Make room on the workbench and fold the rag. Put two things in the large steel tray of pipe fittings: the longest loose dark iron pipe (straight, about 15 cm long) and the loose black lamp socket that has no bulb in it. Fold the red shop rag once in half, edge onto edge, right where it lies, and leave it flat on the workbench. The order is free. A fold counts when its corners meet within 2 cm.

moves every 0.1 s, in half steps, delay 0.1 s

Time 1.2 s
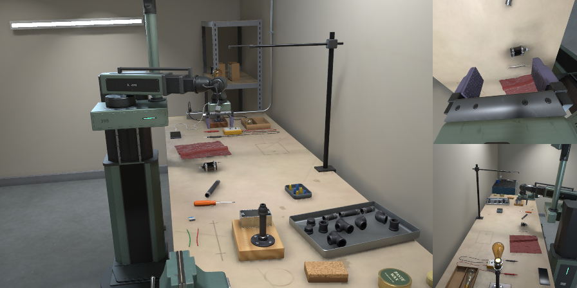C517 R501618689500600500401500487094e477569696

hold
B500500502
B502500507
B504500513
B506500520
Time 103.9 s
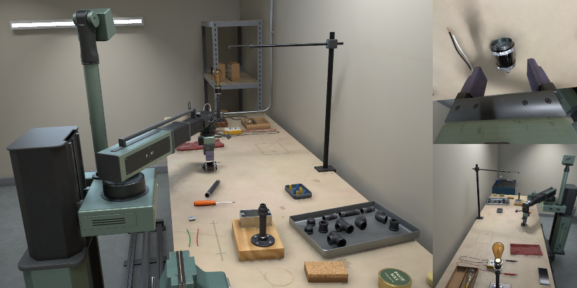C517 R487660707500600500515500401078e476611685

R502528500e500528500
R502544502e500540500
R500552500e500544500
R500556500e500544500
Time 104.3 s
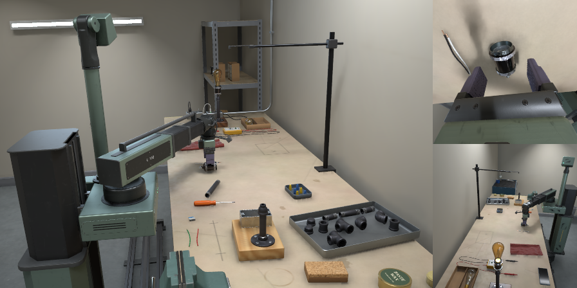C517 R487666707500600500515500401078e476619685

R500554500e500544500
R500544500e500542500
R500526500e500526500
hold
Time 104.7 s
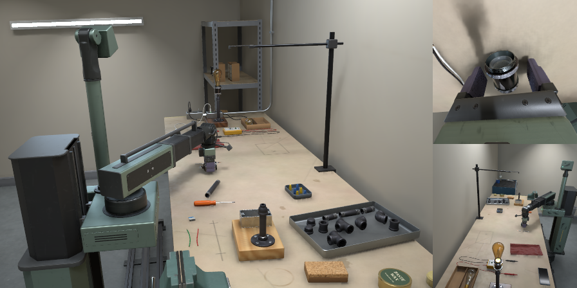C517 R487675707500600500515500401078e476626685

hold
R500500500500500500460
R500500500500500500460
R500500500500500500460
hold
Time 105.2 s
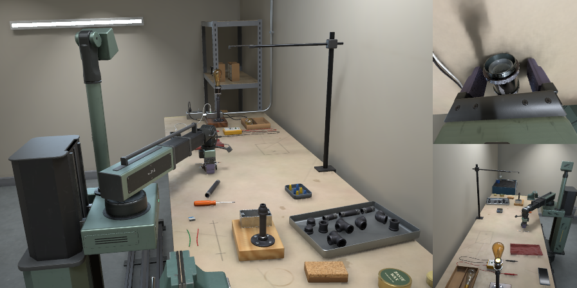C517 R487676707500600500515500401078e476627685

hold
R500500500500500500460
R500500500500500500460
R500500500500500500490
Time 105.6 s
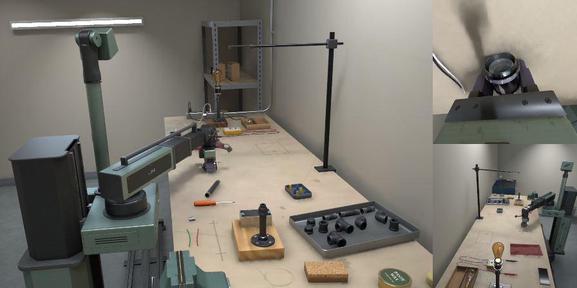C517 R487676707500600500515500401046e476627685

R500500500500500500490
R500500500500500500490
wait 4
R500498500
R500488500e500488500
R500472500e500472500
R500456500e500462500
R500446500e500456500
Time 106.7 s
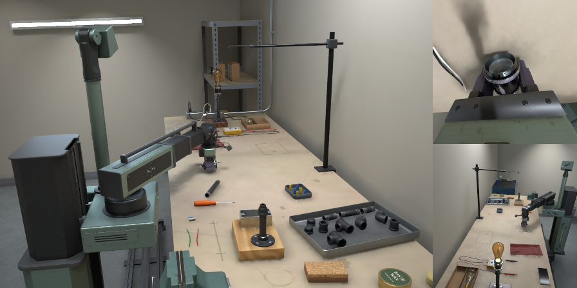C517 R487673707500600500515500401046e476624685

R500444500e500456500
R500448500e500458500
R500456500e500458500
R500474500
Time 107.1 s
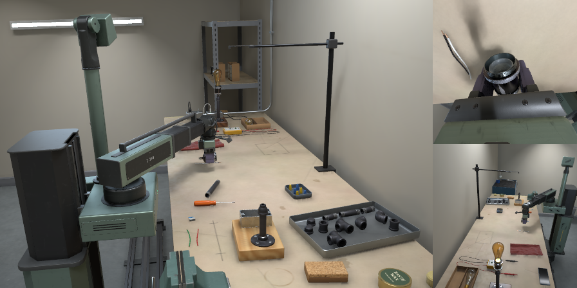C517 R487663707500600500515500401046e476614685

hold
hold
hold
hold
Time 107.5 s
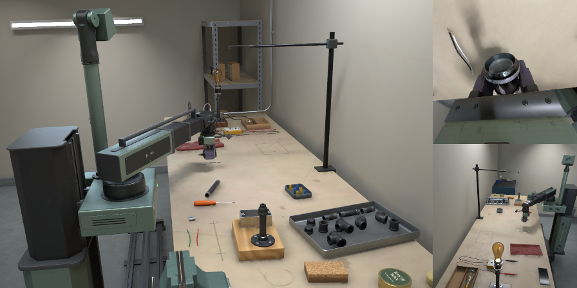C517 R487660707500600500515500401046e476611685

R516500477500506500500
R536500453500512500500
R551500434500514500500
R560500424500516500500
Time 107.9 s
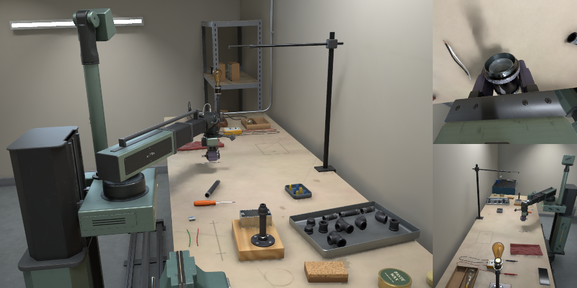C517 R492660700500600500509500400046e479611680

R565500417500518500500
R567500417500520498500
R567500417498518498500
R567500417498518500500
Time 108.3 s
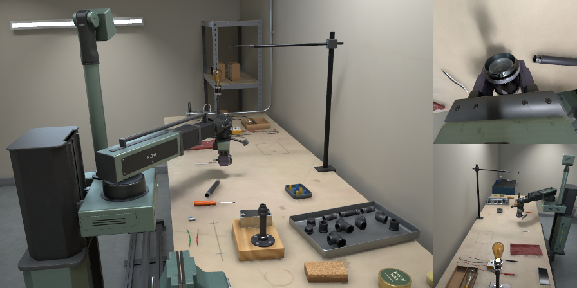C517 R507660682500600501495501400046e490611664

R567500417500518500500
R565500417500518498500
R565500417498518498500
R567500417498518500500
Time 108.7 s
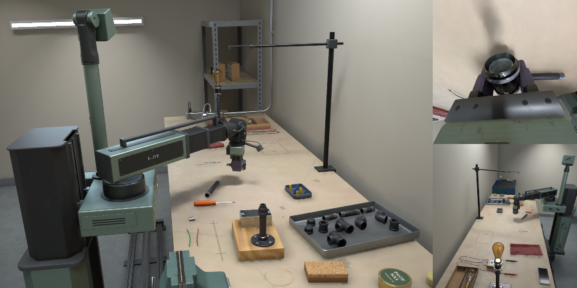C517 R523660662500600500479500402046e505611645

R567500417500518500500
R567500417500518498500
R567500417498518498500
R567500417498520498500
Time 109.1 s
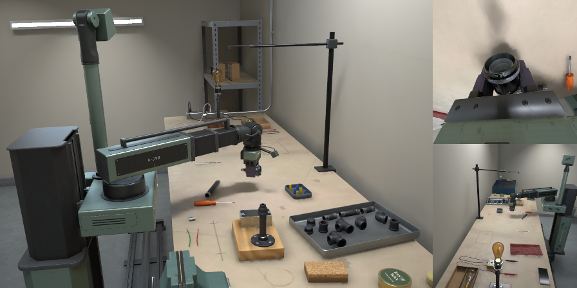C517 R536660646500600501468500405046e514611633

R567500417500520500500
R567500417500518500500
R567500417498518498500
R567500417498518498500
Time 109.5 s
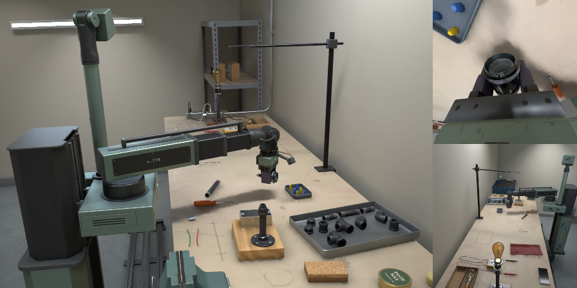C517 R551660627499600501454500411046e527611618

R567500417500518500500
R568500417500518500500
R568500417498518498500
R567500417498518498500
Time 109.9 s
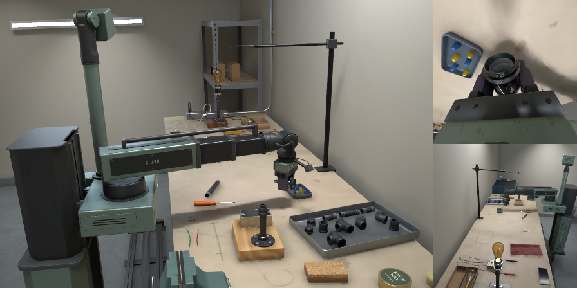C517 R568660606500600500441500419046e544611599

R567500419500518500500
R567500419500518500500
R568500417498518498500
R567500417498518498500
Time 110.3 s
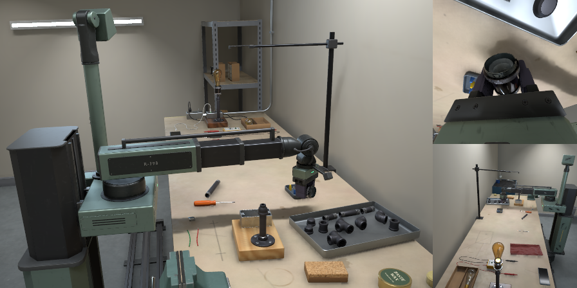C517 R580660591500600501431500427046e554611588

R567500417500518500500
R567500417500518500500
R567500417498518500500
R567500417498518498500
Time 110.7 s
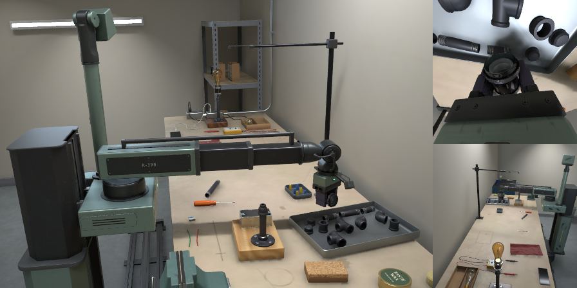C517 R595660572500600501422500438046e569611573

R567500419500518498500
R565500419500518500500
R565500419500518500500
R560500424500518498500
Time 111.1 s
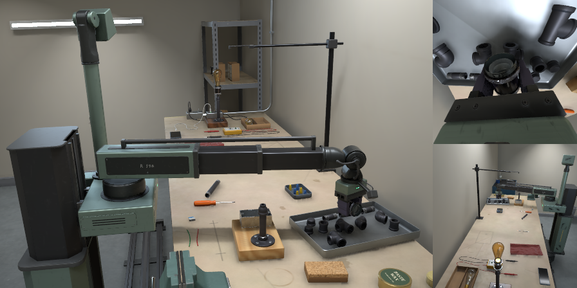C517 R610660554499600500414500449046e583611557

R550500436498514498500
R538500453498510500500
R520500476500506500500
R505500493
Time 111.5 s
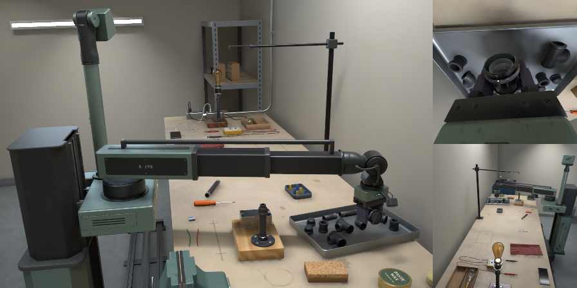C517 R620660541500600500409500458046e595611545

hold
hold
R500502502
R500510502e500512502
R500526500e500526500
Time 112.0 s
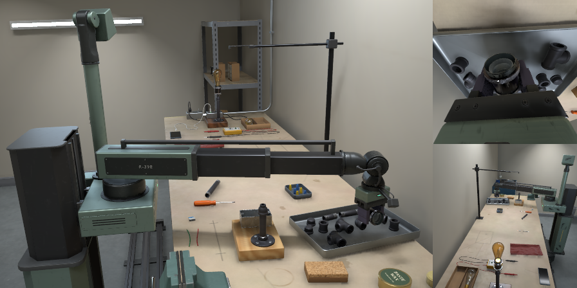C517 R620660541500600500409500458046e595611544

R500542500e500538500
R500550500e500544500
R500552500e500544500
R500548500e500544500
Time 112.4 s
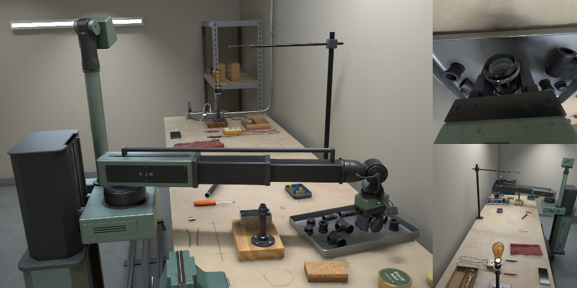C517 R620669541500600500409500458046e595621544

R500538500e500538500
Re500520500
hold
hold
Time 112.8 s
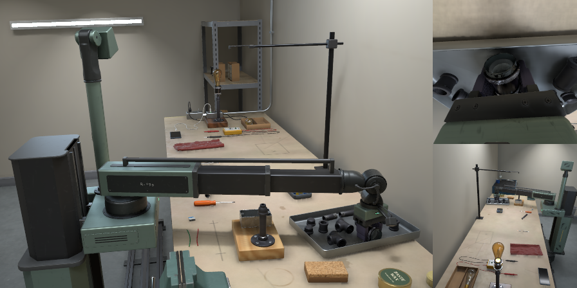C517 R620675541500600500409500458046e595627544

R500500500
hold
R500502500500500500510
hold
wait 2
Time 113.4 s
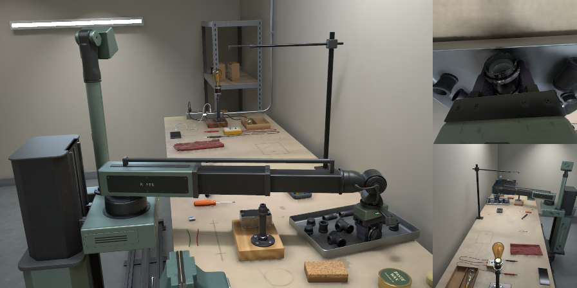C517 R620675541500600500409500458046e595627544

hold
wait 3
R500496500
R500484500e500484500
R500466500e500468500
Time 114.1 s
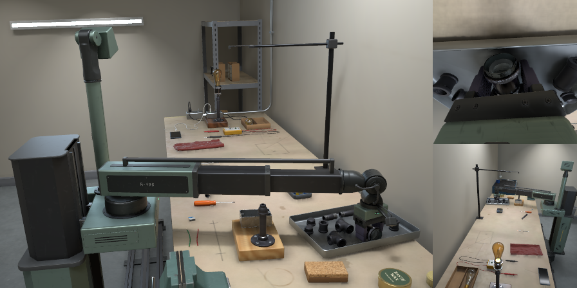C517 R620675541500600500409500458056e595626544

R500452500e500458500
R500448500e500456500
R500448500e500456500
R500454500e500458500
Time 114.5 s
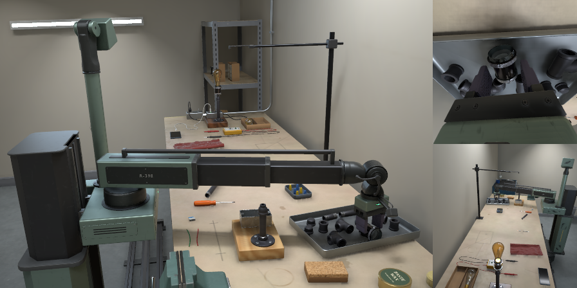C517 R620666541500600500409500458056e595618544

R500468500e500468500
hold
hold
hold
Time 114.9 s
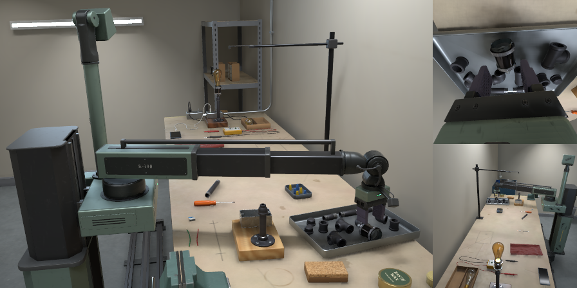C517 R620660541500600500409500458056e595611544

hold
R477500520500504500494
R454500541500510500500
R435498556500512500500
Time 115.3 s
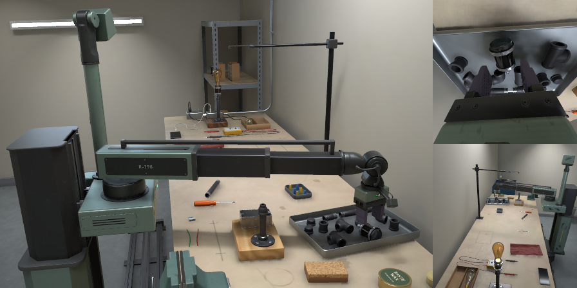C517 R619660543500600500409500459056e594611545

R426500564500512500500
R421500569500512500500
R421500569500514500500
R421500569500514502500
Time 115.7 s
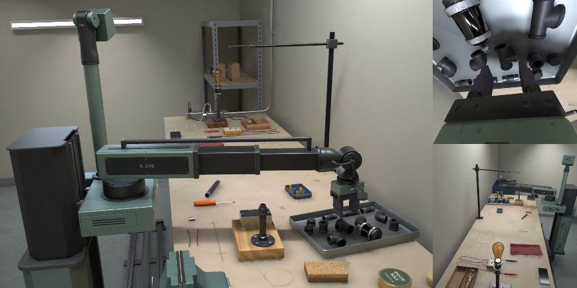C517 R600660558501600500405501470050e573611561

R419500571500514502500
R419500571502512500500
R421500569502512500500
R421500569500514502500
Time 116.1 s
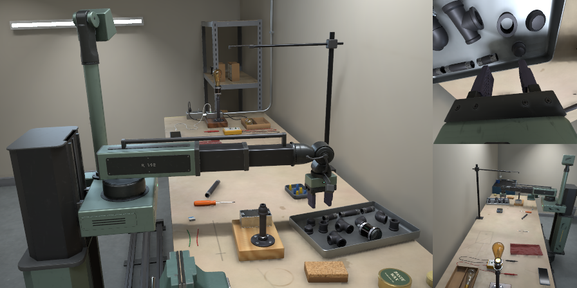C517 R585660572501600500402501478050e559611571

R421500571500514502500
R419500571500512500500
R419500569500512500500
R421500569502514500500
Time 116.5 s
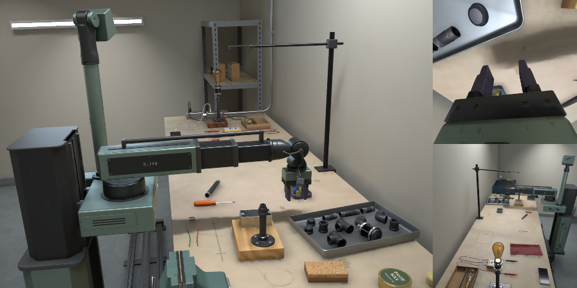C517 R566660588500600499401500489050e542611584

R421500569502514502500
R419500571500514502500
R421500571500514500500
R421500571500512500500
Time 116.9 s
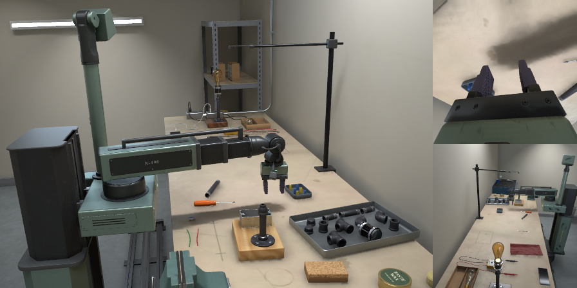C517 R548660603500600500400500499050e524611596

R421500571502512502500
R421500571502514502500
R421500571500514502500
R419500571500512500500
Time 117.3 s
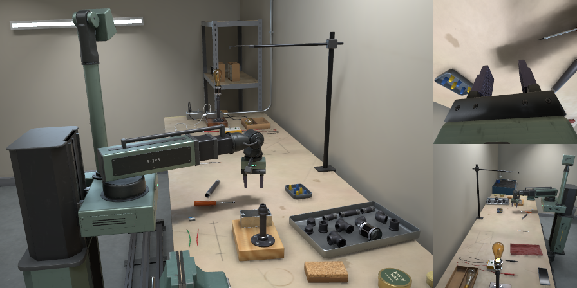C517 R530660618500600500400500510050e508611608

R419500571502512500500
R421500571502514502500
R421500571500514502500
R423500571500512502500
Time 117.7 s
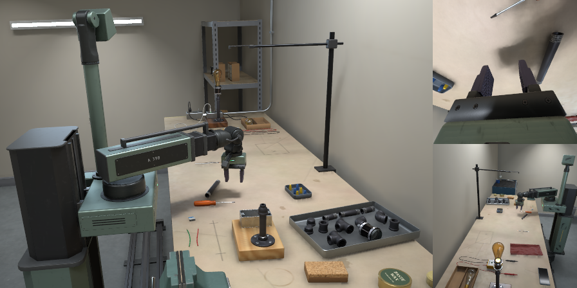C517 R512660634500600500402501520050e492611619

R428500566502512502500
R441500555502510500500
R455500543502508500500
R476500525
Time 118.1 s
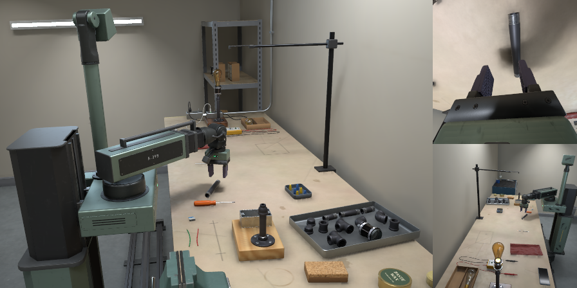C517 R495660649501600500404501530050e477611631

R494500509500500502500
hold
hold
R494500491
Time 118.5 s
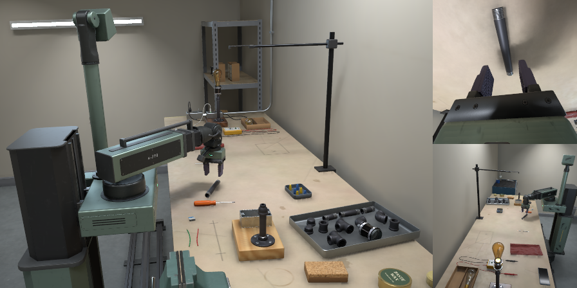C517 R493660651500600500405500530050e477611632

R489500484
hold
R499500496
hold
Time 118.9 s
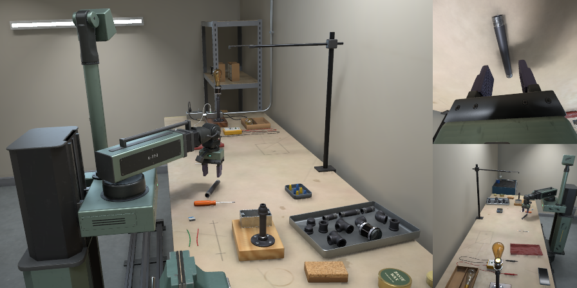C517 R492660649500600500405500530050e475611630

hold
hold
R500510500e500510500
R500526500e500526500
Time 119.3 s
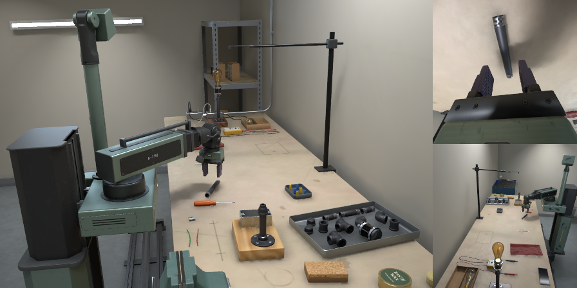C517 R492661648500600500405500530050e475612629

R500542500e500538500
R500552500e500544500
R500556500e500544500
R500554502e500544500
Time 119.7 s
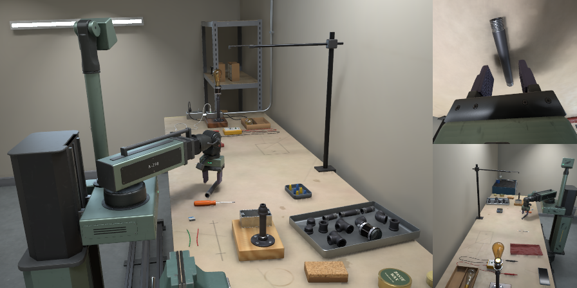C517 R492669648500600500405500530050e475619629

R500548500e500542500
R500532500e500532500
hold
hold
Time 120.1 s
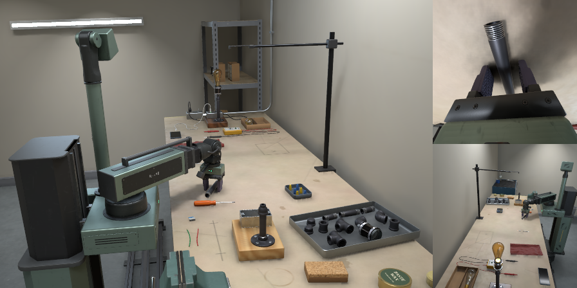C517 R492677648500600500405500530050e475628630

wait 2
R500500500500500500460
R500500500500500500460
R500500500500500500460
hold
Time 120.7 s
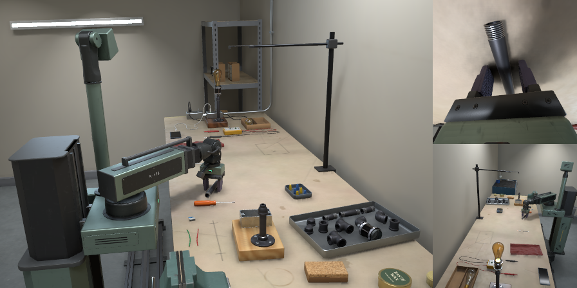C517 R492677648500600500405500530050e475628630

R500500500500500500462
hold
hold
hold
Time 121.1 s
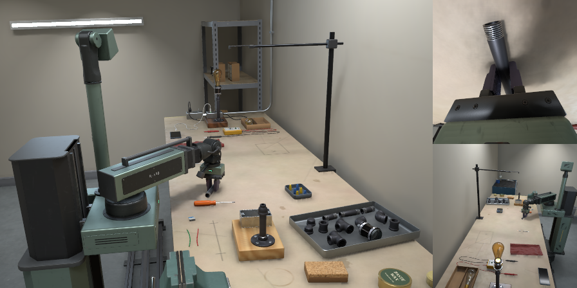C517 R492677648500600500405500530020e475628630

R500496500
R500484500e500484500
R500468500e500468500
R500454500e500460500
R500446500e500456500
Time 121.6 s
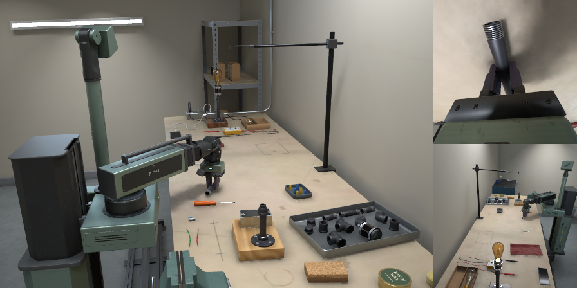C517 R492673648500600500405500530020e475624630

R500444500e500456500
R500448500e500458500
R500458500e500458500
R498476500
